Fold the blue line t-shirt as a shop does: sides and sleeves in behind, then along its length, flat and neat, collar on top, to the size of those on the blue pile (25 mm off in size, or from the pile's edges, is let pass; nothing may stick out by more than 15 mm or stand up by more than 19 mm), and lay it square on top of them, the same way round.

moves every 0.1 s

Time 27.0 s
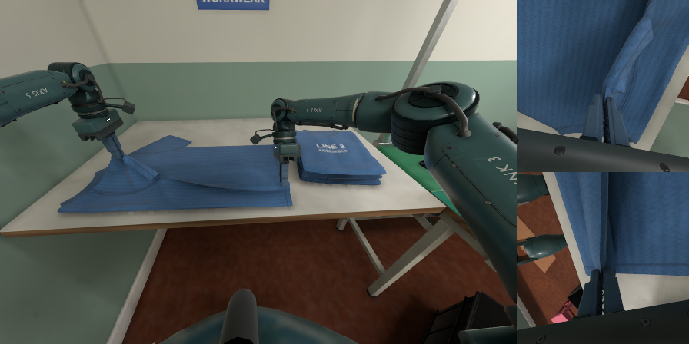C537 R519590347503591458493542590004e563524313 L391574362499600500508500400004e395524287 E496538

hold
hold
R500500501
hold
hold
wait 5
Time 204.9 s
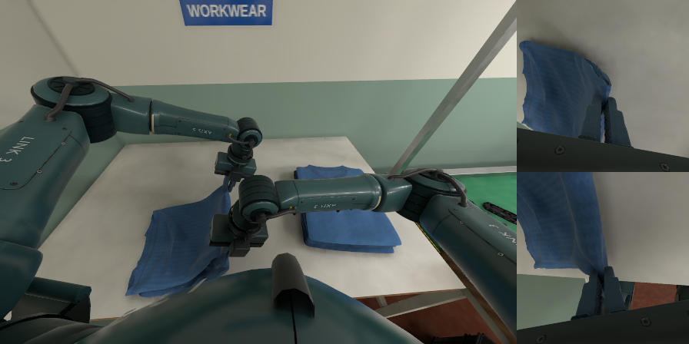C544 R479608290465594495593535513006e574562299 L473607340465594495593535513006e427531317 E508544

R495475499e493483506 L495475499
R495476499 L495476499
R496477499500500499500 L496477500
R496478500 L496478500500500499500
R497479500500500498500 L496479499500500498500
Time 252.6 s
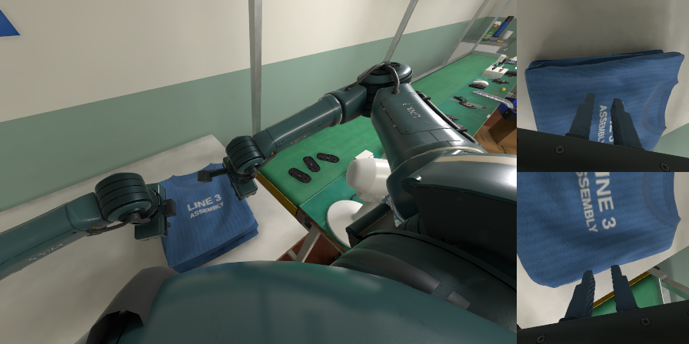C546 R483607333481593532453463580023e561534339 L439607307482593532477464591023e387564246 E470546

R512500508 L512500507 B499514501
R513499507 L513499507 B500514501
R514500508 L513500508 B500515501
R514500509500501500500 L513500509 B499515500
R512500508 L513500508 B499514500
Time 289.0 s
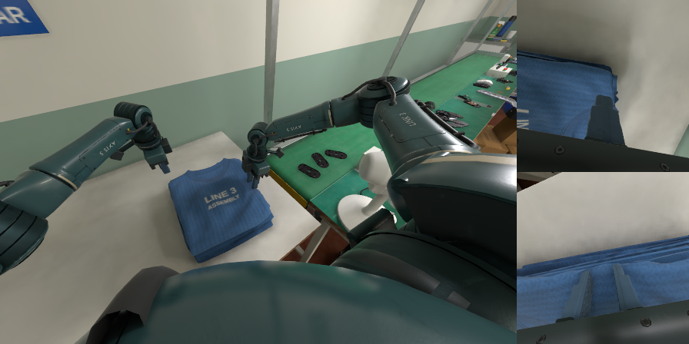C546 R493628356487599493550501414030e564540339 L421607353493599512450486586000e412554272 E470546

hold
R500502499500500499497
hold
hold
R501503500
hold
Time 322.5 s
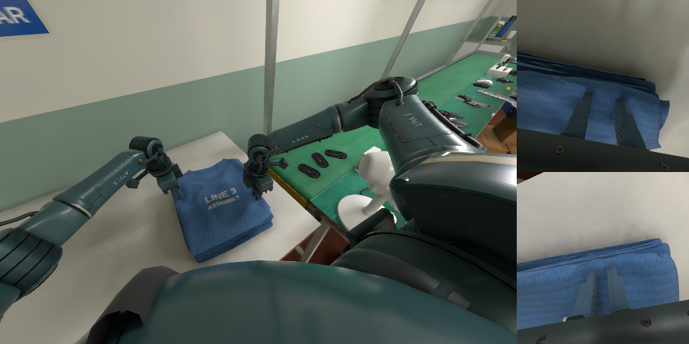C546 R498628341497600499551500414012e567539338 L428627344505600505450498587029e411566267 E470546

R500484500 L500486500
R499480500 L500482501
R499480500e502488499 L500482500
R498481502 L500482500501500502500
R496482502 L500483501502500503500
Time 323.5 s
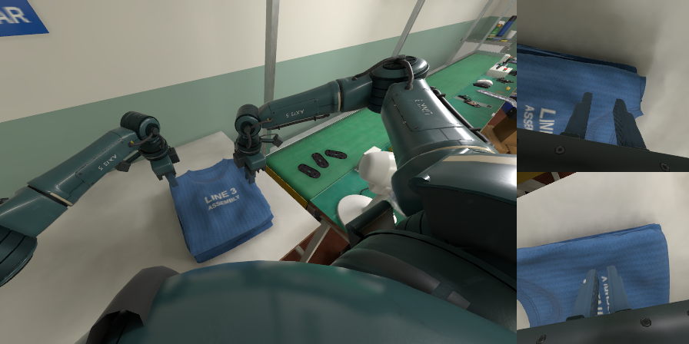C546 R492608345499600500551500414013e565531338 L429609344496599510450489586029e407559268 E470546

R486487511500500499500 L504485500502500504500
R491492507 L502491500
R496497502 L501498500501500501500
hold
R500500500
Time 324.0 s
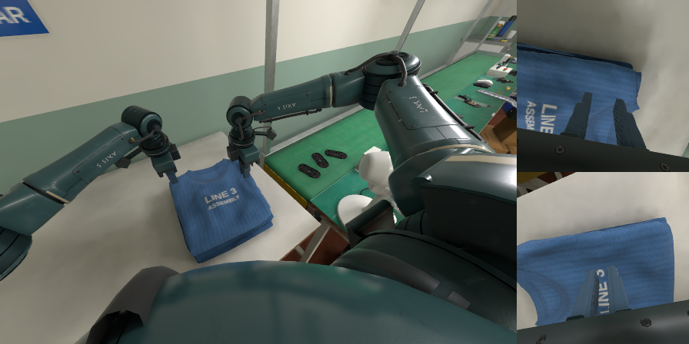C546 R488605347500600500551500414013e561530339 L430605344493599512451486586029e406557268 E470546

R501500499 L501500499
R506500492 L506500490
R510500483 L511500481
R512500479 L513500476
R512500479 L513499476
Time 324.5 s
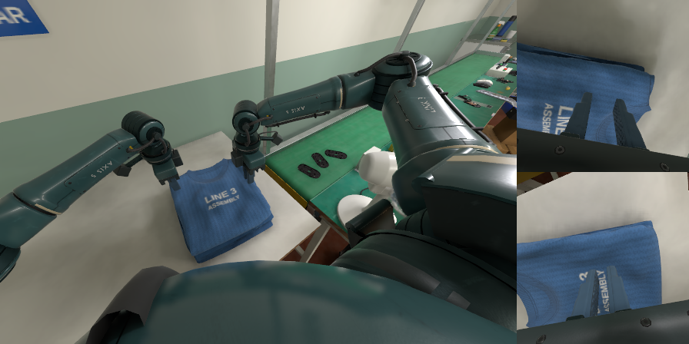C546 R493605340499600500551500414013e565529338 L435605336493599513451486586029e403560265 E470546

R512501479e509497497 L513500477
R512501479 L514501476
R512500479 L514500476
R512500479 L514500476
R512500479 L513500476
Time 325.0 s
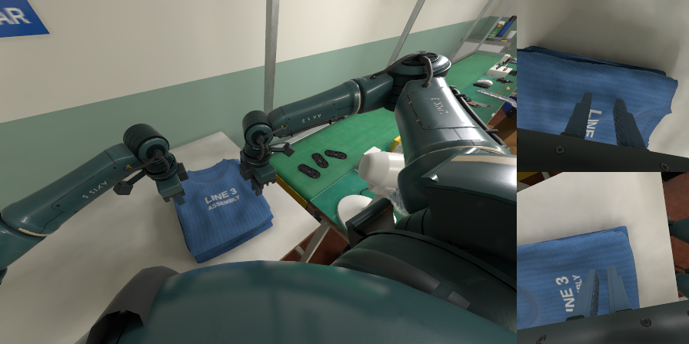C546 R499606329499600500551500414013e571529336 L443606323493599512451486586029e399563260 E470546

R511501481 L512500478
R507500488 L508501486
hold
hold
hold
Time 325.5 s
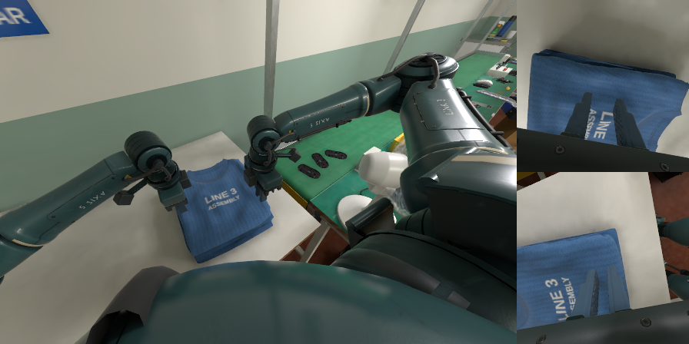C546 R502606325500600499551500414013e574530335 L445606318493599512451486586029e398565258 E470546

hold
hold
R502507503500500500505
R504514505500500501509
R505517506
R505516507500500501504
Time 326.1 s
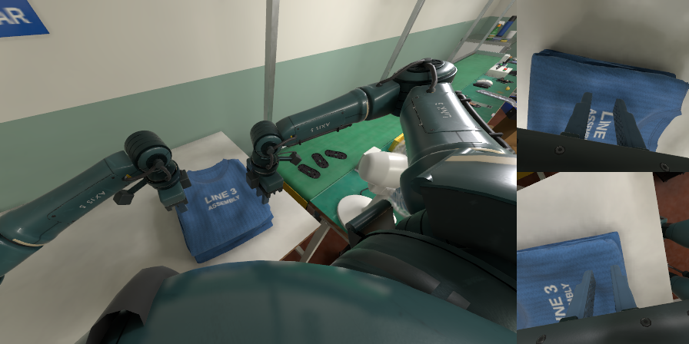C546 R503610326499600499551500414022e575532335 L445606318493599512451486586029e398565258 E470546

R504514506e504504499
R504514505499500501504e502503499
R502513504499500501500
R501513503 L500499500
R500512501500500501500
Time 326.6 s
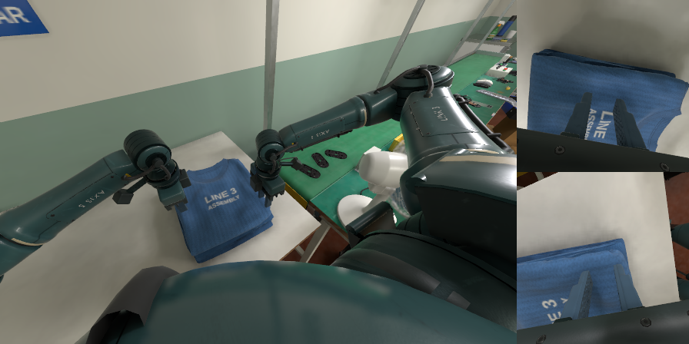C546 R505617329498600498551500414030e576534335 L445605318493599512451486586029e398565258 E470546

R500511501
R500511501
R500511501
R500510501
R500510501
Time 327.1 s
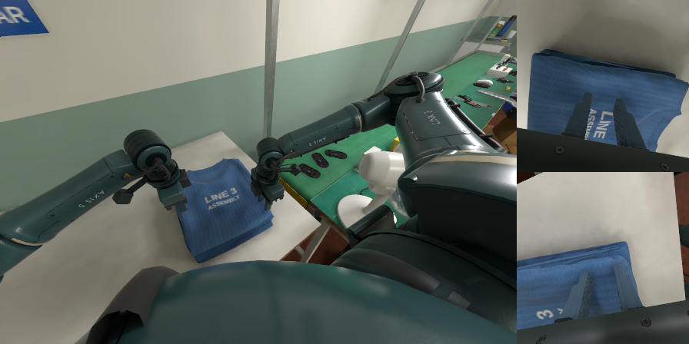C546 R505623329497600498551500414030e575537335 L445605318493599512451486586029e398564258 E470546

R499509501
R499509501
R499508501
R499507500
R500505500
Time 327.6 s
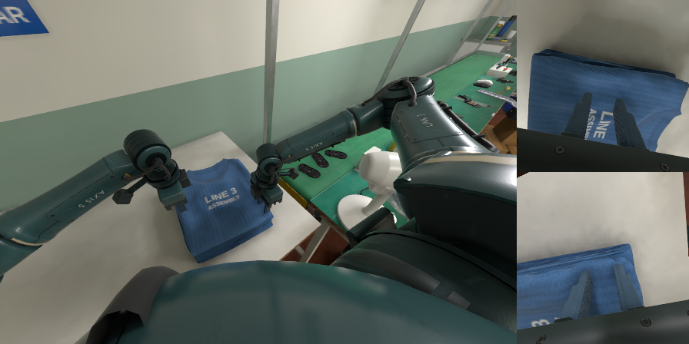C546 R504628330497600498551500414030e573539336 L445605318493599512451486586029e398564258 E470546

hold
hold
hold
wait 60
R500495500
R500488500
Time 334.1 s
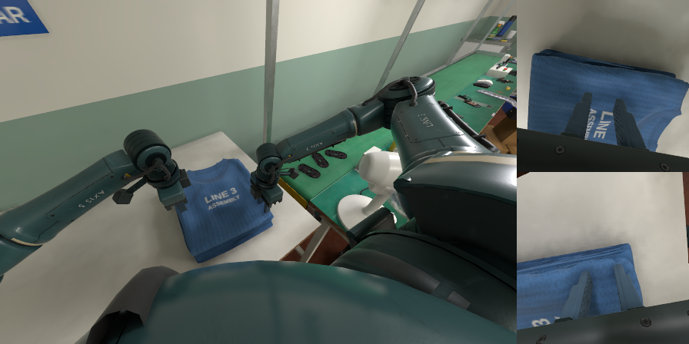C546 R504626330497600498551500414030e574539336 L445605318493599512451486586029e398564258 E470546

R500485500
R498485501e501490500 Le500500500
R490485509
R481488516
R477498519
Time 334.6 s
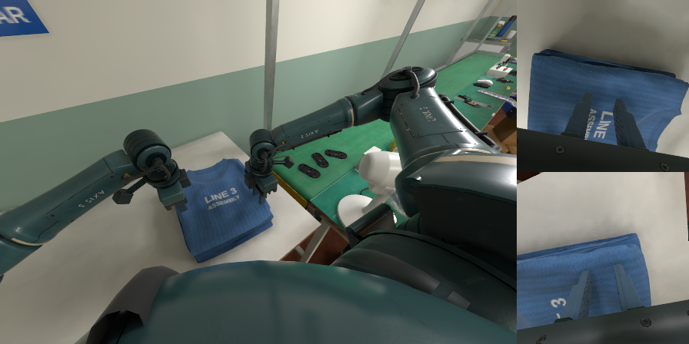C546 R499619334497600498551500414030e571535337 L445605318493599512451486586029e398564258 E470546

R477508518
R486512511
R495510504
R500509500
R500509500
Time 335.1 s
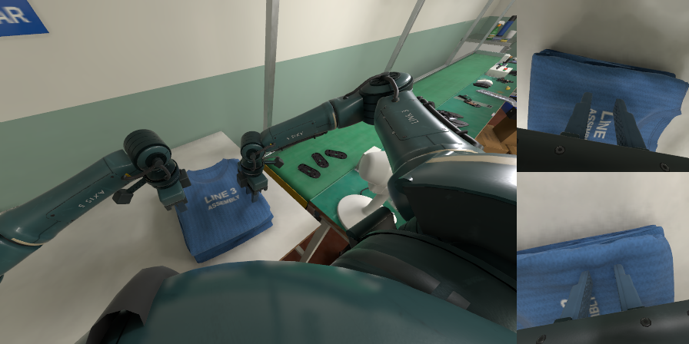C546 R494625338497600498551500414030e564538339 L445605318493599512451486586029e398565258 E470546

R500508500
R500508500
R501507500
R501506500
hold
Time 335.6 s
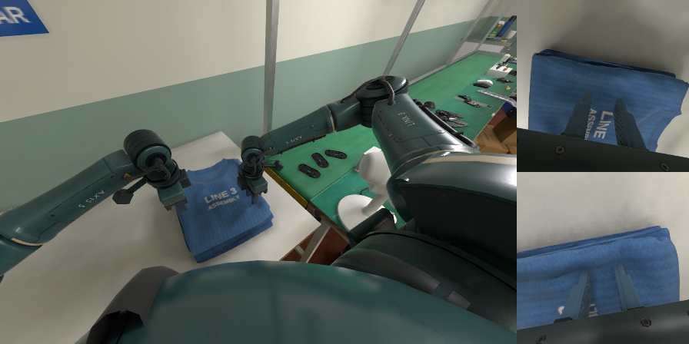C546 R494628338496600499551501414030e563539339 L445605318493599512451486586029e398565258 E470546

hold
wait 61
R501496500
R501489500
R500485500
R499485502e502490500 Le500500500
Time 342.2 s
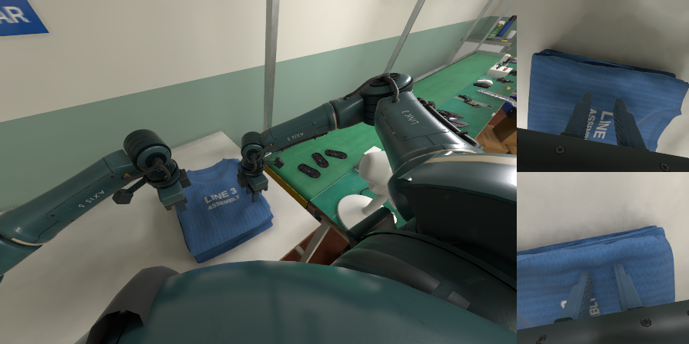C546 R494625338497600498551500414030e565538338 L445605318493599512451486586029e398565258 E470546

R500486512
R501488523
R501498529
R500508528
R500512517
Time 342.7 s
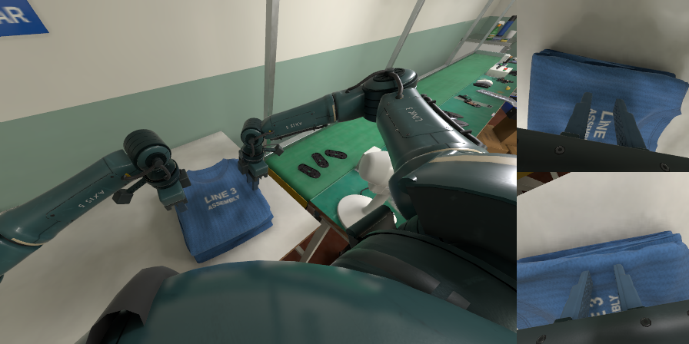C546 R494621349497600498551500414030e564536339 L445605318493599512451486586029e398565258 E470546

R500510506
R500509501
R500509500
R500509500
R500508500
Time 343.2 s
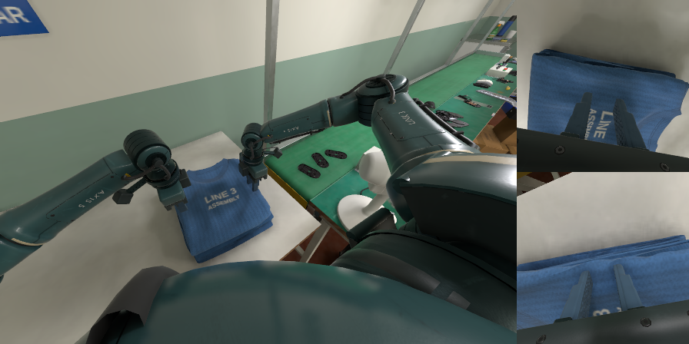C546 R494626351497600498551500414030e563539339 L445605318493599512451486586029e398565258 E470546

R500507500
R500506500
R501504500
R501503500
hold
hold
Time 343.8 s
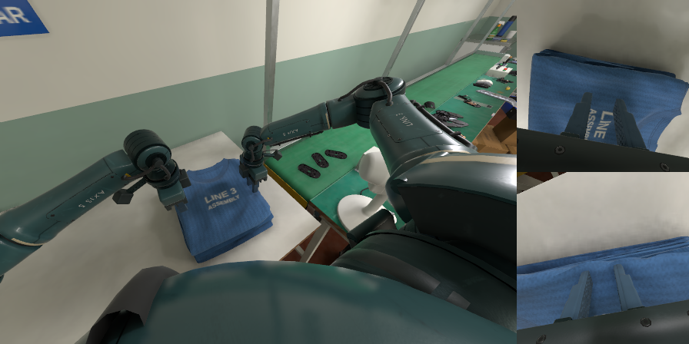C546 R494628351496600498551501414030e562540339 L445605318493599512451486586029e398565258 E470546

hold
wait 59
R500494499
R500486499
R500482499
R499481500500500500495
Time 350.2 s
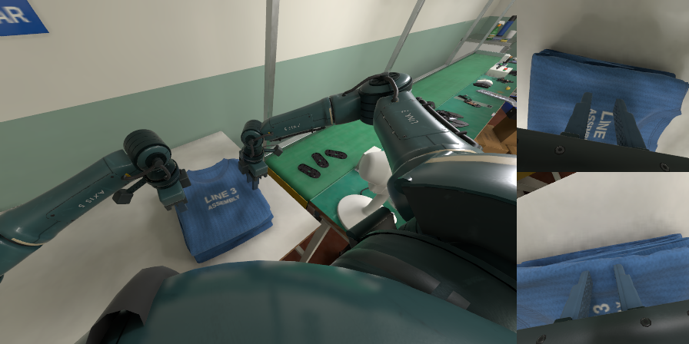C546 R494623351496600498551500414030e564538339 L445605318493599512451486586029e398565258 E470546

R499481500500500499500
R497481499500500499493e498487500
R496482498500500499500e498488500
R494482498501500499496
R493483497
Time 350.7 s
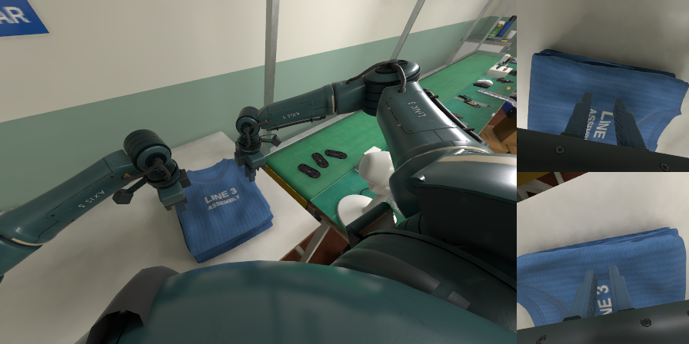C546 R492612350498600499551500414017e563533339 L445605318493599512451486586029e398565258 E470546

R492483496500500499496
R491483496500500499500
R491485496501500499500
R494491497
hold
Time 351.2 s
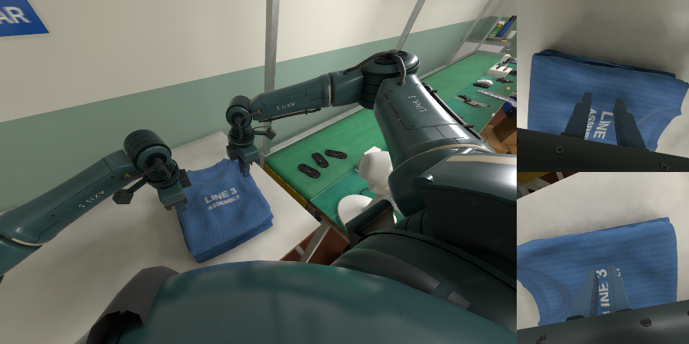C546 R488605348500600500550500414013e560529339 L445605318493599512451486586029e398565258 E470546

hold
hold
R506500491
R511500482
R513500478
R512501478
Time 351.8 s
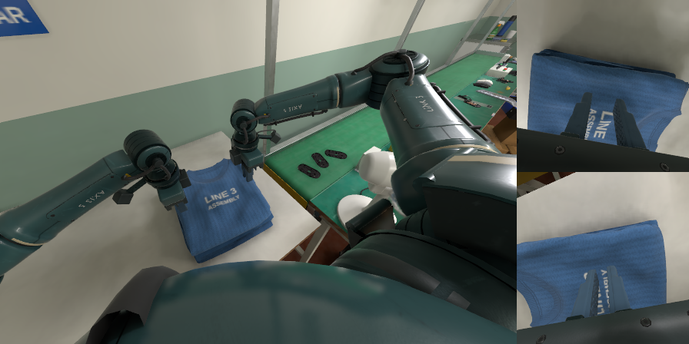C546 R491605342499600500551500414013e564529338 L445605318493599512451486586029e398565258 E470546

R512501478
R512500478e510498497
R513500478e511496496
R513500478
R513500478
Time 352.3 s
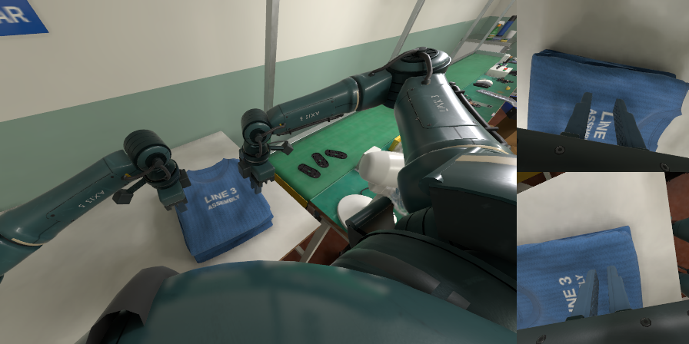C546 R499605330500600500550500414013e571528336 L445605318493599512451486586029e398564258 E470546

R511500480
R507500487
hold
hold
hold
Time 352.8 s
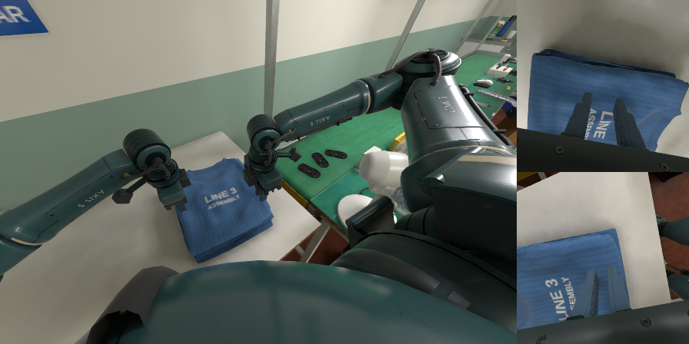C546 R502605324500600500550500414013e573528335 L445605318493599512451486586029e398564258 E470546

R503508501499500501497
R505516502498500502495
R506518502498500503500
R505517501499500503500
R504516501499500503500
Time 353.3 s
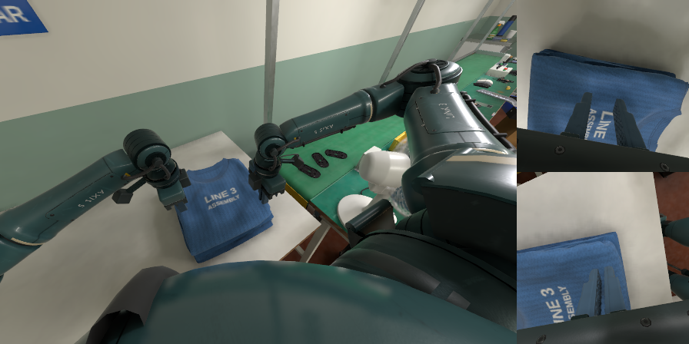C546 R504612325496600498550500414006e577532334 L445605318493599512451486586029e398564258 E470546

R504515501498500503494
R503515501498500503500
R502514501499500503500
R501513501499500502500e500502500
R500513500e498503502
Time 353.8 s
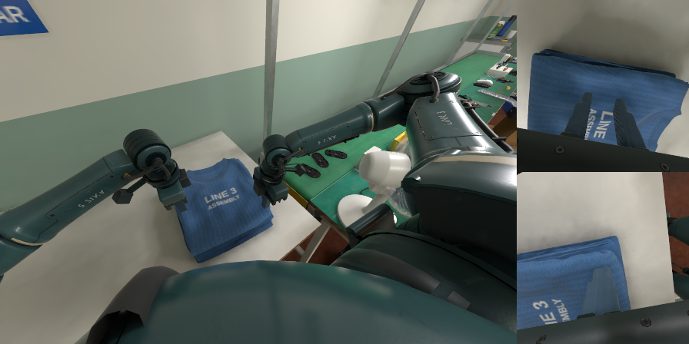C546 R505620326491599495550500414000e580536333 L445605318493599512451486586029e398565258 E470546

R500513500e498506502
R500513500e497506502
R500512501e497503502
R500510500
R500507500
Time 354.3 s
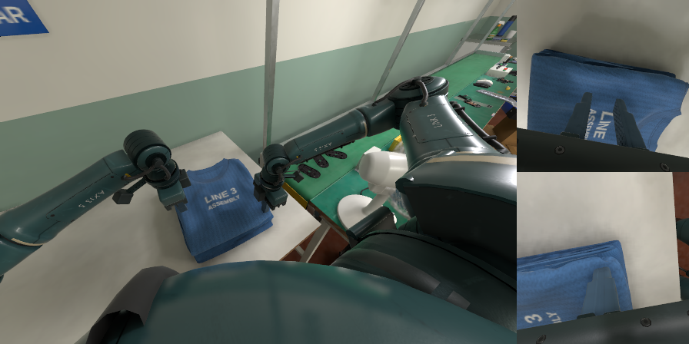C546 R505627326491599495550500414000e578538334 L445605318493599512451486586029e398565258 E470546

R501505500
R500504500
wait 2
R501501500
hold
R502501500
